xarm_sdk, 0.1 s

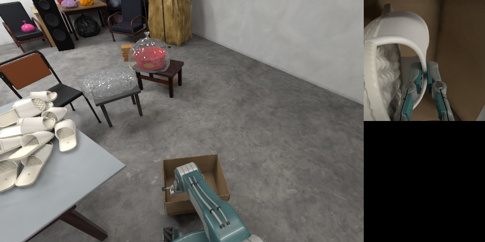R 523 132 315, 44 6 -90, 89 13 44, 5. Base. Head -6 46. Camera 23 148 1484, 69 -7 -72, -10 -99 0
arm.set_servo_cartesian([522.7, 132.1, 314.8, 153.8, 0.1, 98.6])
arm.set_gripper_position(57)
base.move(0.0, 0.0, 0.0)
head.move(-5.7, 45.7)

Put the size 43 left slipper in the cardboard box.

arm.set_servo_cartesian([523.7, 132.5, 298.7, 153.5, 0.1, 98.5])
arm.set_gripper_position(0)
base.move(-0.1, 0.0, 0.0)
